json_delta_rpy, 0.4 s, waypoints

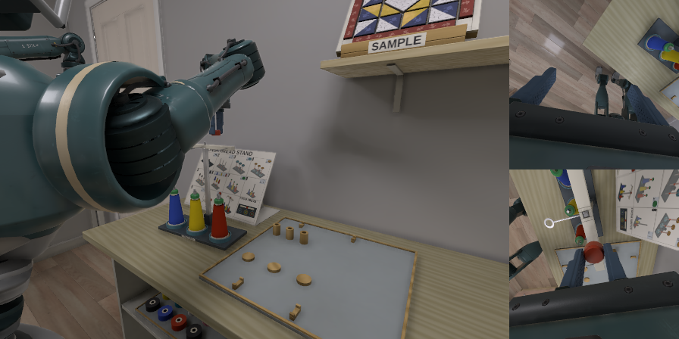R 575 -134 1166, 0 1 -100, 95 -32 0, 29. L 494 308 1231, 0 0 -100, 0 -100 0, 110. Base. Camera -224 -430 1217, 96 20 -22, 20 -98 -1

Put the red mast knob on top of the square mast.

{"right": {"position": {"x": 7.7, "y": 26.2, "z": -13.0}, "rotation": {"roll": 0.2, "pitch": -0.2, "yaw": -0.4}, "grip": 0.00}, "left": {"position": {"x": 0.2, "y": -0.4, "z": 0.1}}}
